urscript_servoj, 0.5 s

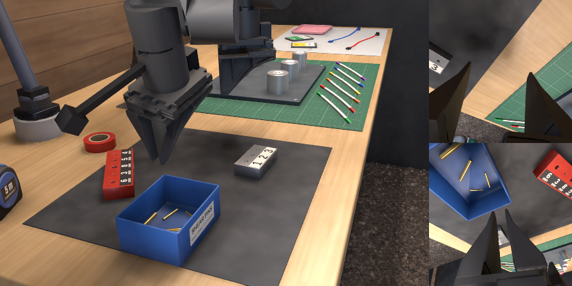R joints 21 33 65 80 72 -63, 431 -142 953, -9 31 -95, -99 9 12, 14. L joints 20 19 85 75 91 50, 364 158 960, 3 0 -100, -51 86 -1, 75. Camera 751 -533 1190, -47 78 -41, 87 50 -3
servoj([0.3615, 0.5824, 1.1268, 1.4035, 1.2488, -1.0913]) # right
rq_move(208) # right
servoj([0.3418, 0.3246, 1.4857, 1.3056, 1.5810, 0.8752]) # left
rq_move(0) # left

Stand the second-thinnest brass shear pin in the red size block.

servoj([0.3611, 0.6056, 1.2281, 1.2865, 1.2713, -1.0747]) # right
